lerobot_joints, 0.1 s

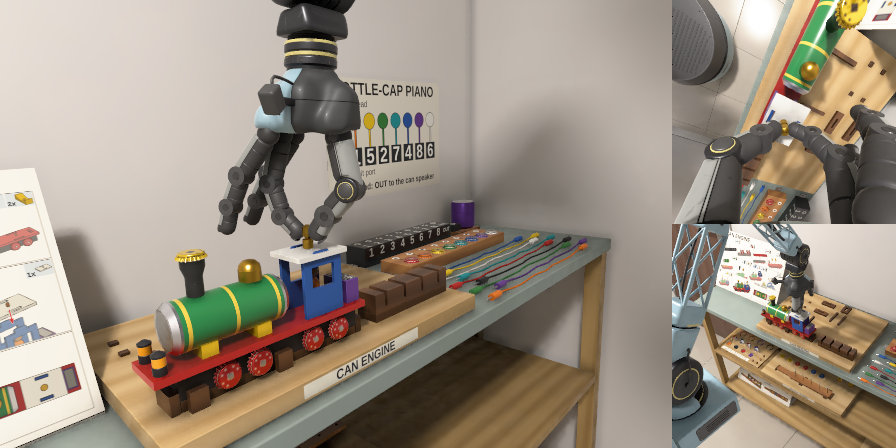R joints -8 34 2 111 4 32 -24, 682 119 182, 6 6 -100, 86 50 8, 6, tips 0 -14 174, 30 95 176, 0 15 177, -30 99 175. Torso joints 595. Camera 229 402 280, 80 -57 -19, -59 -81 -6
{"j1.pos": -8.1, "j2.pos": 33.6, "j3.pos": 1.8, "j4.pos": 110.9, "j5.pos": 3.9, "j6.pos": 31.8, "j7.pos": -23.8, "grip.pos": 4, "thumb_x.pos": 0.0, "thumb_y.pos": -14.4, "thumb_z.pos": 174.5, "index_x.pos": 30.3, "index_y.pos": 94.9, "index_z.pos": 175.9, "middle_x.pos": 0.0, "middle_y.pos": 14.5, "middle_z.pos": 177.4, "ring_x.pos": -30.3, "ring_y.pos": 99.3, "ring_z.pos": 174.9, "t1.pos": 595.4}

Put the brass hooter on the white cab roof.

{"j1.pos": -8.1, "j2.pos": 33.6, "j3.pos": 1.8, "j4.pos": 110.9, "j5.pos": 3.9, "j6.pos": 31.8, "j7.pos": -23.7, "grip.pos": 0, "thumb_x.pos": 0.0, "thumb_y.pos": 3.1, "thumb_z.pos": 166.0, "index_x.pos": 30.3, "index_y.pos": 94.8, "index_z.pos": 176.0, "middle_x.pos": 0.0, "middle_y.pos": -17.5, "middle_z.pos": 160.4, "ring_x.pos": -30.3, "ring_y.pos": 99.2, "ring_z.pos": 175.1, "t1.pos": 595.3}
